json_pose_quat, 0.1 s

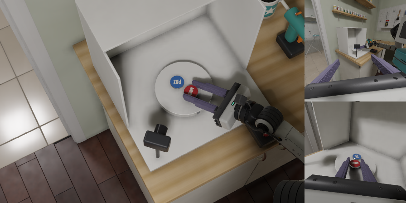R 367 -552 917, 90 -25 -37, -27 -96 0, 42. L 442 74 1085, -3 -98 -18, -99 0 15, 128. Camera 267 66 2315, 14 -36 -92, -95 -30 -2
{"right": {"position": [0.367, -0.552, 0.917], "rotation": [0.078, 0.819, -0.113, 0.557], "gripper": 0.042}, "left": {"position": [0.442, 0.074, 1.085], "rotation": [0.492, 0.576, -0.509, 0.408], "gripper": 0.128}}

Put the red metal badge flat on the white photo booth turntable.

{"right": {"position": [0.367, -0.552, 0.913], "rotation": [0.078, 0.818, -0.113, 0.559], "gripper": 0.032}, "left": {"position": [0.443, 0.074, 1.085]}}
